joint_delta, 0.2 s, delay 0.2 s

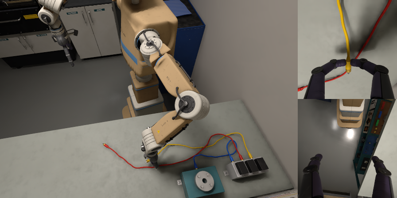R joints 121 -13 -108 60 -84 38 70, 409 -28 330, 0 0 -100, 0 100 0, 126, tips 0 -74 146, 0 74 147. L joints 75 101 -117 103 -45 -6 14, 150 590 42, 5 1 -100, -28 96 0, 7, tips 0 14 129, 0 -9 130. Torso joints 654. Base. Camera 202 796 941, -16 -53 -83, -95 32 -3

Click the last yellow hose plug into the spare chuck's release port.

R500501500501500500500500 L499499498502503498502493t500486492i500522485 B500500500
